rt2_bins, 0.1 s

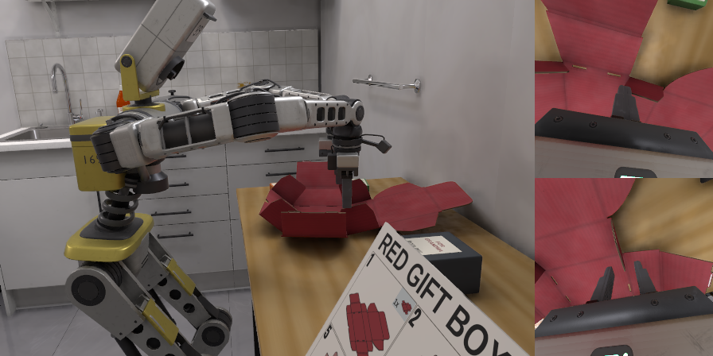R 530 -90 95, 0 0 -100, -11 -99 0, 36. L 541 132 84, 2 0 -100, 99 -10 2, 0. Base. Camera 384 -1099 428, -4 96 -26, 100 3 -4

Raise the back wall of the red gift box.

0 128 128 128 128 128 128 172 121 129 125 128 128 128 255 128 128 128
